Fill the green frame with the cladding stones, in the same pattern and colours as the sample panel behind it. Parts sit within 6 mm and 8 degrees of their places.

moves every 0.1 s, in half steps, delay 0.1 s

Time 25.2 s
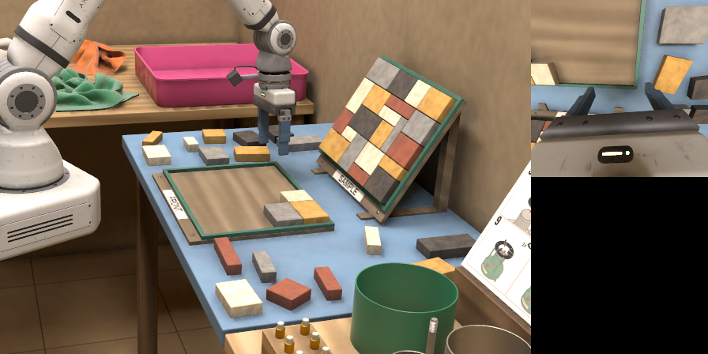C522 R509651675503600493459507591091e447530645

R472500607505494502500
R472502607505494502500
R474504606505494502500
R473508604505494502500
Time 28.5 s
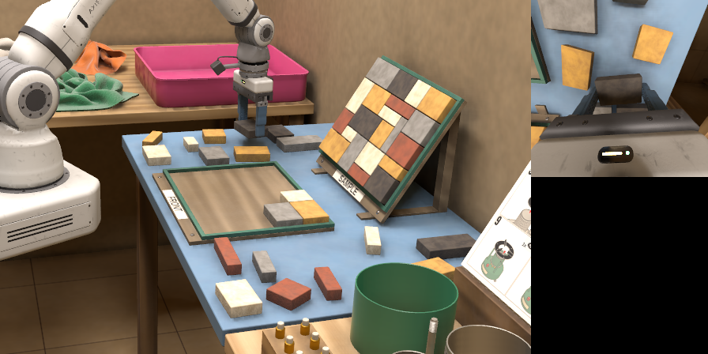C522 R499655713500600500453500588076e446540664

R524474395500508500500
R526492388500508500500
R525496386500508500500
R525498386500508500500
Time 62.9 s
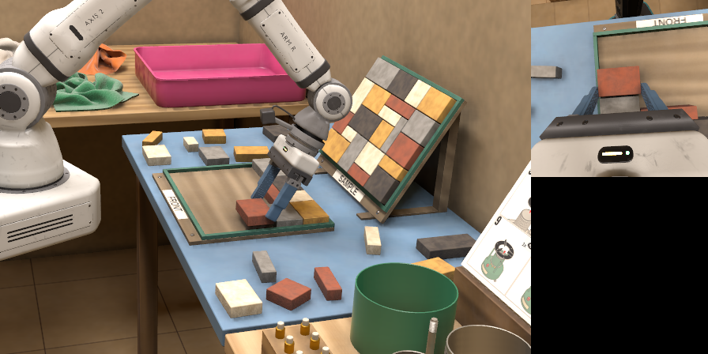C522 R505658604452586484468500595076e467541613

R504510499
R503504497
R502502499501500497510
R502502499502500499504
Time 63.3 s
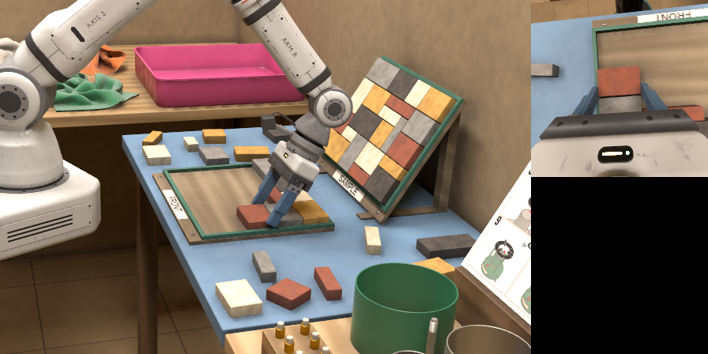C522 R505660604453587484468500595076e469542613

R500502500500500500500
hold
hold
R500498500
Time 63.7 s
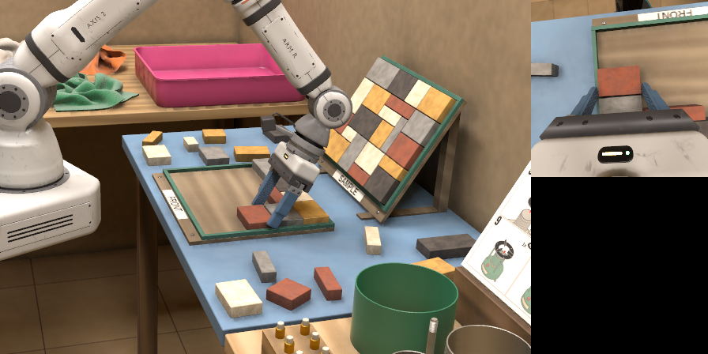C522 R505661604453587484468500595080e469542613

hold
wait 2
R500478500
R496456506500500500511
R477452536502506495500
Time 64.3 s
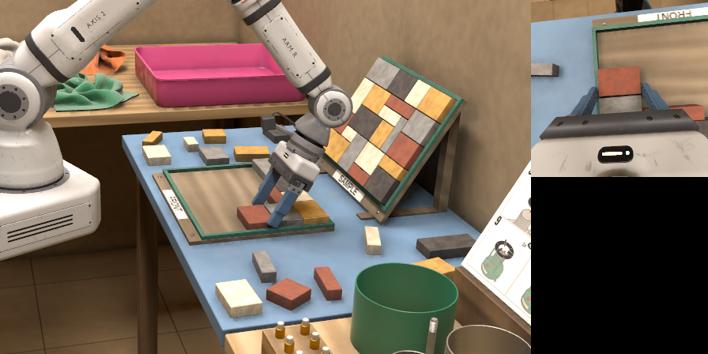C522 R505659604453587484468500595080e468542613

R458466569503510490500
R447480591504512488500
R442492597504514488500
R441498599503516486500
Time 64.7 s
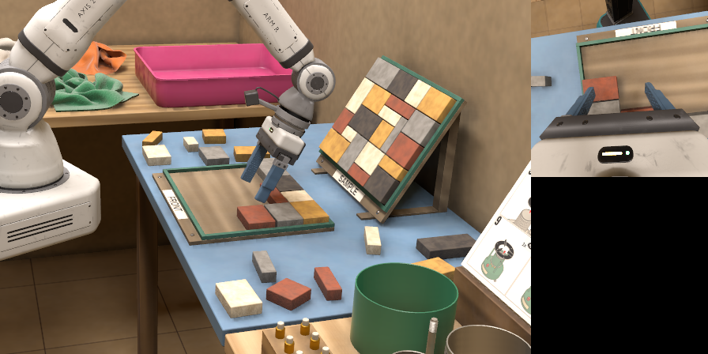C522 R498652616457590488474500596091e458532618

R439500600503514486500
R439498600503514486500
R441498599504514488500
R442500601503514486500
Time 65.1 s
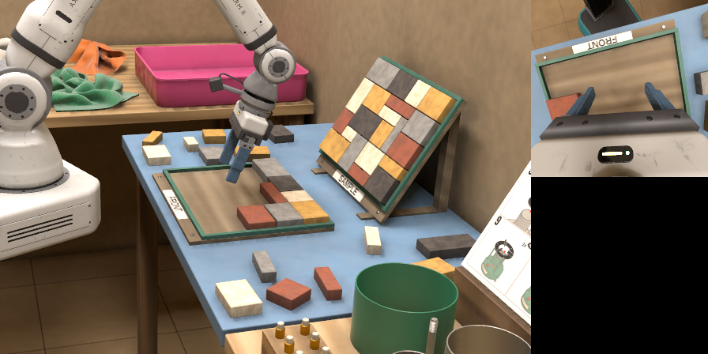C522 R486651636466594493484501599091e447525626

R442500601503514486500
R439500600503516486500
R441500599503516486500
R441500599501514487500
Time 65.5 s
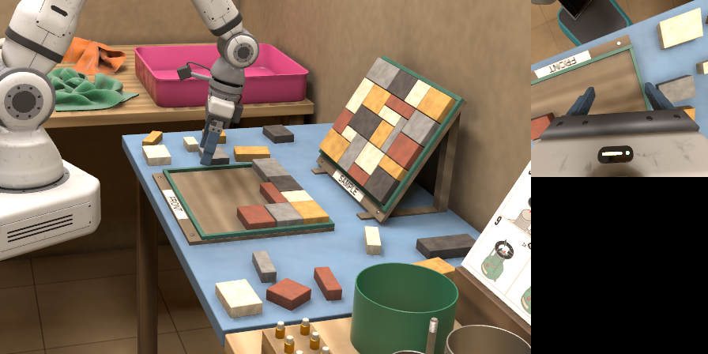C522 R473651657475597498494501600091e436521633

R442498601501514487500
R442498601501514487500
R442500601501514487500
R441500599501514487500
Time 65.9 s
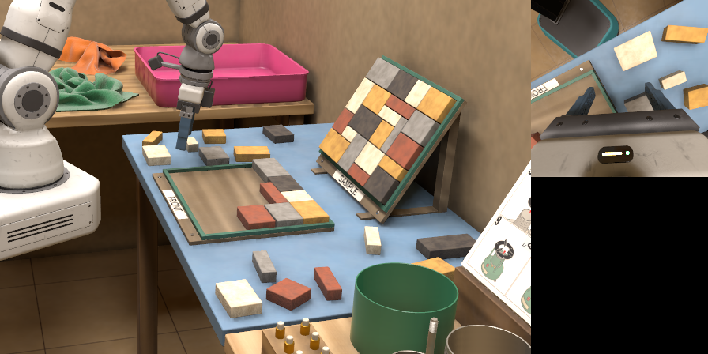C522 R461651677485599499504501600091e427519641

R441502599501514487500
R441508599500514487500
R446516595500512489500
R457520574501510491500
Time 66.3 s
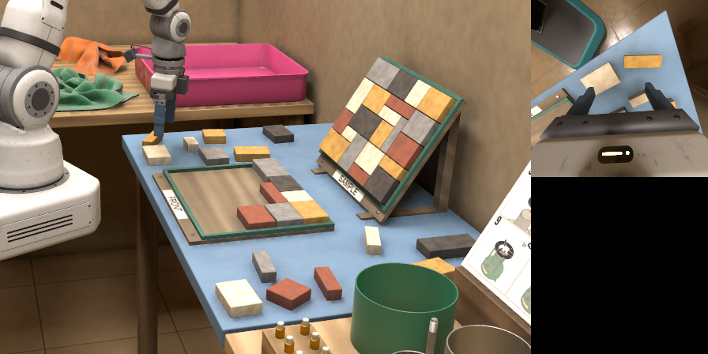C522 R448652697495600500514501599091e419520650

R472520549500508494500
R486512526
hold
R500500500
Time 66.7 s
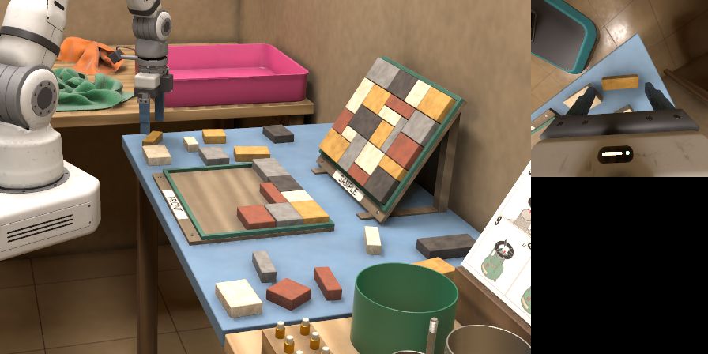C522 R442656708500600499520501598091e417523658

hold
R500502500
R500514500
R499528498
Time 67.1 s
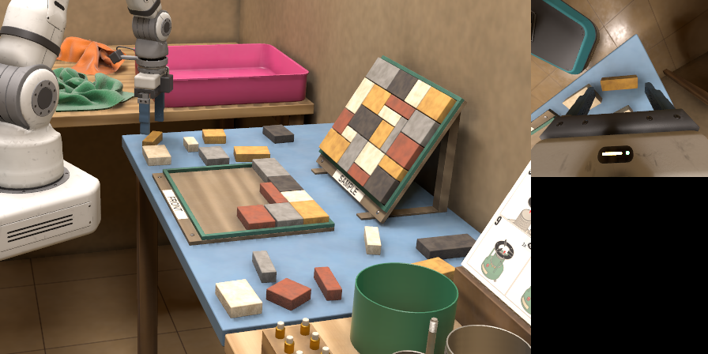C522 R442656708500600499519501598091e417523659

R500534500
R502530499502498499500
R500520500
R499512498
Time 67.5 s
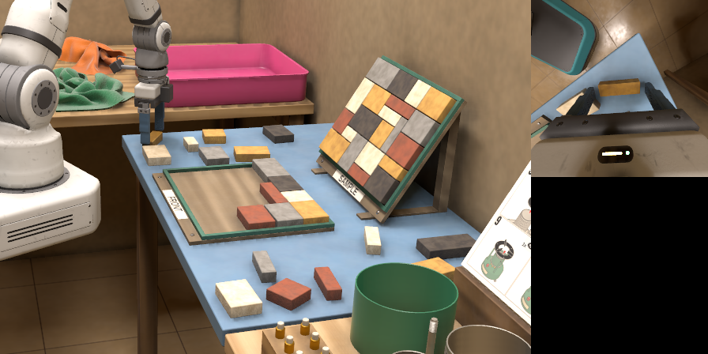C522 R442662708500600500519500598091e419526662

hold
hold
hold
R500498500500500500476
hold
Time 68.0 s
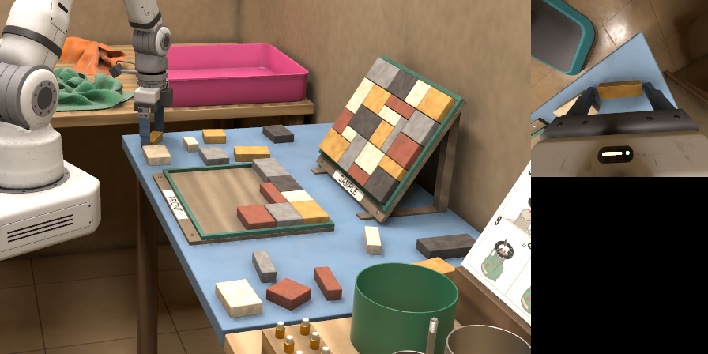C522 R442664708500600500519500598091e419526663

hold
R500500500
hold
hold
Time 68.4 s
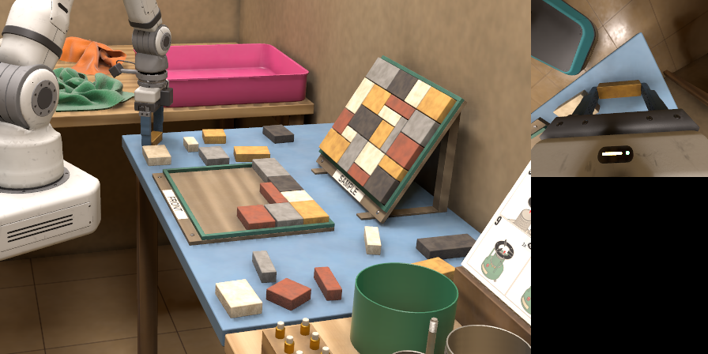C522 R442663708500600500519500598076e419526663

R500488500
R500468500
R507446485
R519432461500496500500
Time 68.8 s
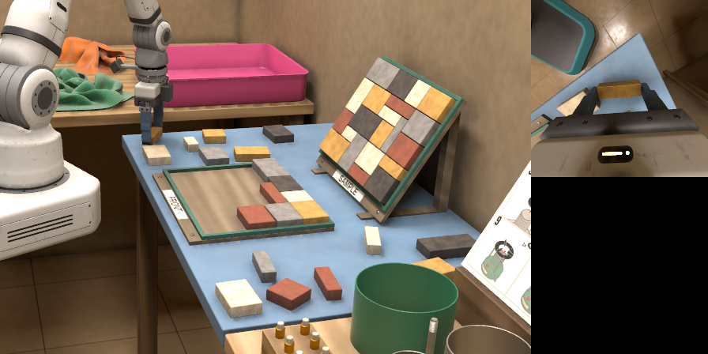C522 R442658707500600500519500598076e417523659

R532442432500490500500
R541466410500488500500
R546486400497486499500
R548496394497486499500
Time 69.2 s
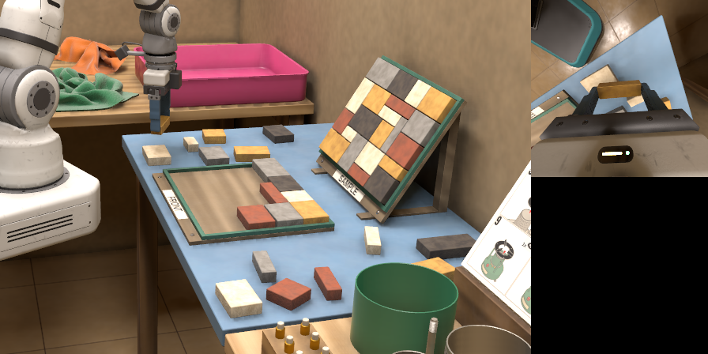C522 R450649690500600501511499599076e417517644

R548498394497486499500
R548500394499486498500
R548500394499486498500
R548500394497486499500
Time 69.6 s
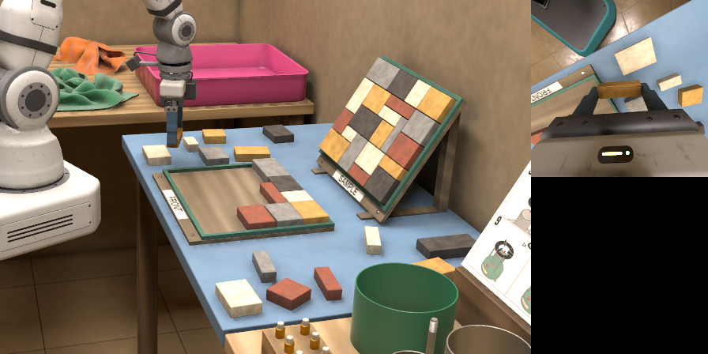C522 R459649671500600501502499600076e418515636

R548500394497486499500
R550500394497486499500
R550500394498486501500
R548500394498486501500
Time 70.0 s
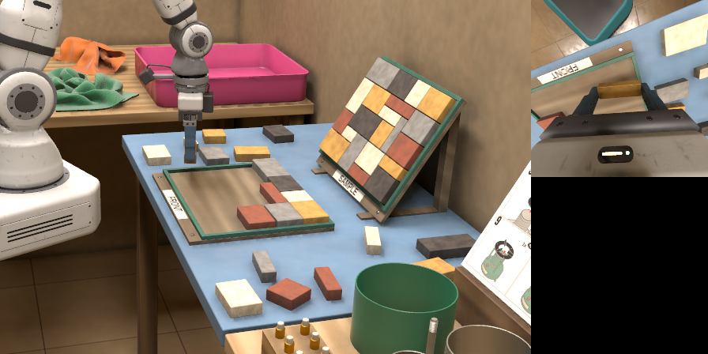C522 R469649650500600501492499600076e420514627

R548502394497486499500
R548502394497486499500
R550500394497484499500
R550500394497484499500
